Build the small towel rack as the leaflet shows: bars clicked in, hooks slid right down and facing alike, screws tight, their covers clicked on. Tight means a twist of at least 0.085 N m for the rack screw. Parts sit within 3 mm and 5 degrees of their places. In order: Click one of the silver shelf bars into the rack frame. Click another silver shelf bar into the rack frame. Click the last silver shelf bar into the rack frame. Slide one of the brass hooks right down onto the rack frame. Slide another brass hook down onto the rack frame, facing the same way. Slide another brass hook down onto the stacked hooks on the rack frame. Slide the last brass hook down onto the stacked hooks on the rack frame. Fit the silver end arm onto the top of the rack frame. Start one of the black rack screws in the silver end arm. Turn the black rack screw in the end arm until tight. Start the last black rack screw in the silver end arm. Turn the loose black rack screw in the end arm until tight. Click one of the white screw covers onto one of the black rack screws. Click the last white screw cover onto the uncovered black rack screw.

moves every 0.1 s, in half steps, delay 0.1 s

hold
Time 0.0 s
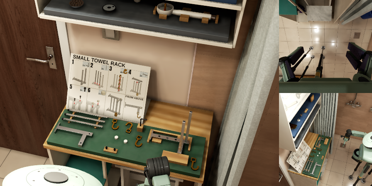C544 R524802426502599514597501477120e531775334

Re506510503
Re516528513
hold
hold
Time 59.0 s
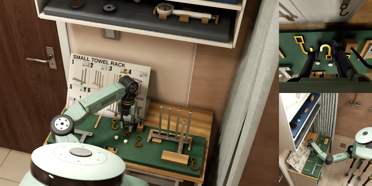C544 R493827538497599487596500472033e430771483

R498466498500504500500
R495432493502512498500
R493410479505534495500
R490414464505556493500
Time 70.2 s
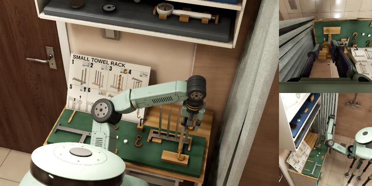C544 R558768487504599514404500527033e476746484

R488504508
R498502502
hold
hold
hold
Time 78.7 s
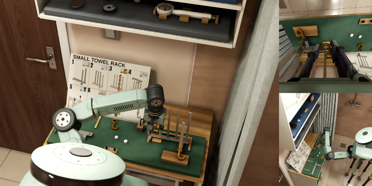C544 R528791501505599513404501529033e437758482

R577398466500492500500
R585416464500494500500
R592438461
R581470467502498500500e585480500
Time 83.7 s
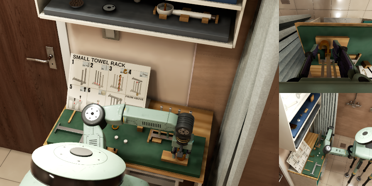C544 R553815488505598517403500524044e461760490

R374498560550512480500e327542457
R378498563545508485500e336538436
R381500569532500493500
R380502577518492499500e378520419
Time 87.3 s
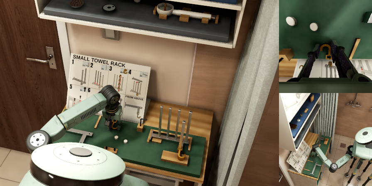C544 R477827537503599513403500524033e409779469

R509466495
R518432489
R544414469
R572420447
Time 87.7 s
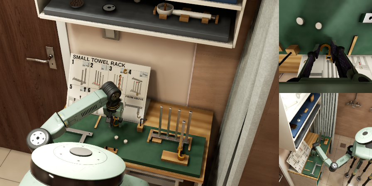C544 R480819536504599514403500524033e410776469

R588424432500502502500
R591426430
R593424430
R592426432
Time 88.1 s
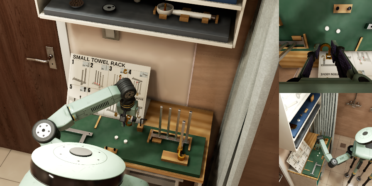C544 R498803522503599514403499525033e417765472

R592424434
R594422435
R592424436
R592424436e583456516
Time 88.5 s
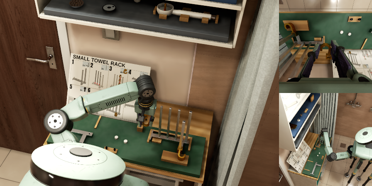C544 R517787508503599514403499525033e430753476

R598426437e594468522
R603436442
R605450453e610480518
R608460459e615490517
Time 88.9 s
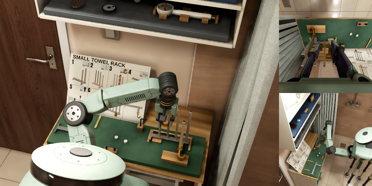C544 R538772496503599513403499525033e449745479

R593480465
R567496473500498498500
R535502484500498498500
R513502494
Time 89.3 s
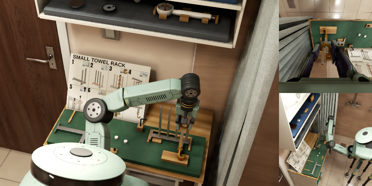C544 R555768489503599513403500524033e469742481

R502504500
R500502500
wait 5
R500502500
R500506500500496500500
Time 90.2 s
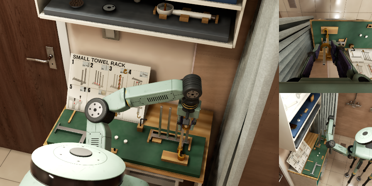C544 R556769489503599513403500524033e470742481

R500508500502494500500
R500510500
R500510500500498498500
R500510500
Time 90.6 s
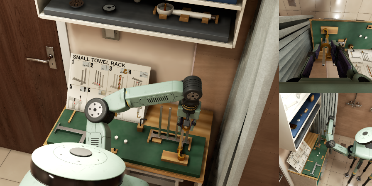C544 R556770489503599514402499522033e470742481

R500506500
hold
hold
R500530500
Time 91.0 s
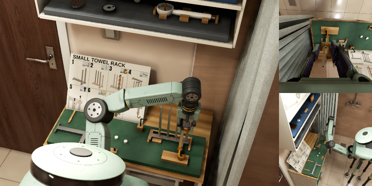C544 R556772489503599514402500521033e469743482

R500562500
R500590500
R500598500
R500606500
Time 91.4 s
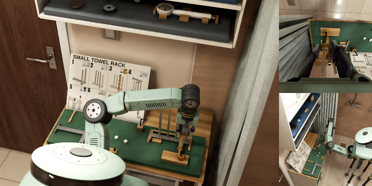C544 R556783489503599514402500521033e467748484

R500608500
R500606500
R498602498
R498572500
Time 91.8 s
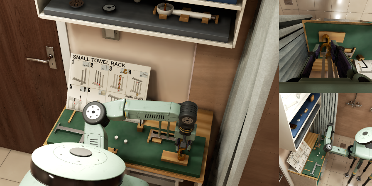C544 R556805489503599514402500521033e465757489

R500540500
R500518498
R500510500
hold
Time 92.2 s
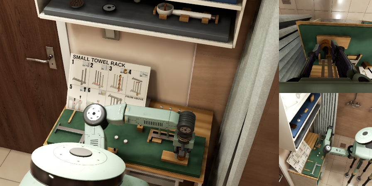C544 R556816489504599514402500521033e464762491

hold
hold
R500500500500500500511
hold
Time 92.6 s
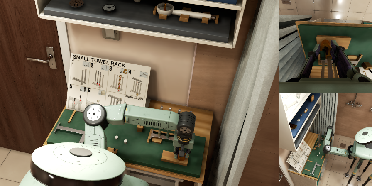C544 R556817489503599514402500521033e464762491

hold
hold
hold
hold
R489478490502500498492
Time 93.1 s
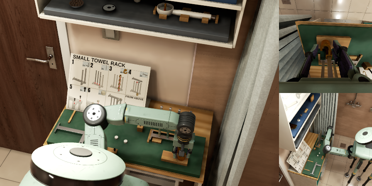C544 R556817489503599514402500521044e464762491

R470460485507496495500
R427464502517490483500e403510486
R388482526527486472500e346542476
R367492541528482466500e315556453
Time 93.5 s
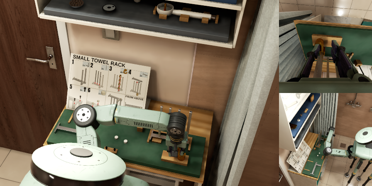C544 R546811488511597523402507517036e455761489

R365494540526478468500e316552425
R364494540521472473500e332542401
R365496540515466480500
R365496542508462487500
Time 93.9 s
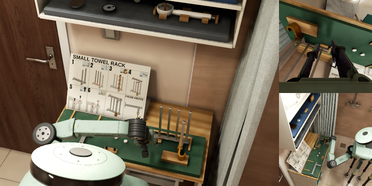C544 R517809497525587543404527503036e417772474

R365498542502458490500
R363498544499454492500
R363496546499452492500
R367498545499454492500
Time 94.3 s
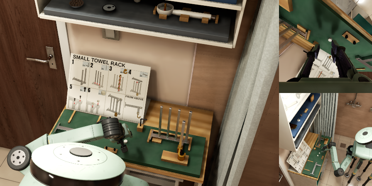C544 R489809505518584551410535475036e395780452

R369500545496454489500
R375504544487456484500
R383506543477458478500e483532459
R395512543468460474500
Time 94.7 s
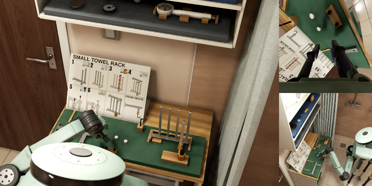C544 R462809514510586550427541445036e387787436

R404516541458460473500
R414518540446462471500
R420518541438464469500
R424520542432464470500e530464566
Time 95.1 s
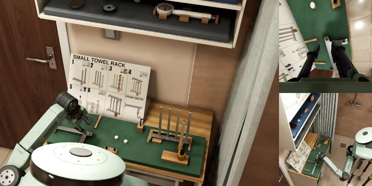C544 R442812523519595523454530416036e387789436

R429520539433466475500e536432563
R451510524456476485500e528438541
R478502511485488495500e512464514
Re501486496
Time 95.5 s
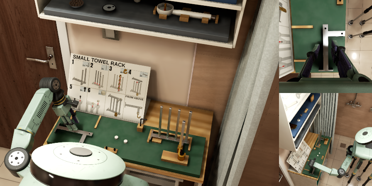C544 R430815529534594491475500403036e393780448

hold
hold
hold
R500498500500500500500
hold
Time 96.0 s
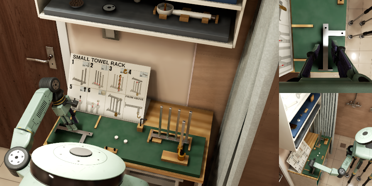C544 R430815529533594492476500403036e393778448

hold
hold
R500526500
R500550500
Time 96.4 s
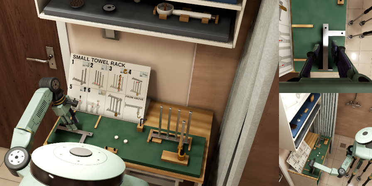C544 R430815529533594492476500403036e393778448

R498556500
R500544500
R500526500
R500512500
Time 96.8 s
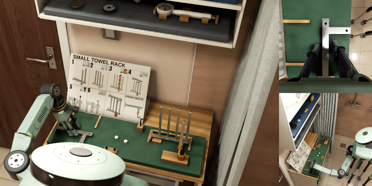C544 R430826529533594492476500403036e392783447

hold
R500500500500500500464
R500500500
hold
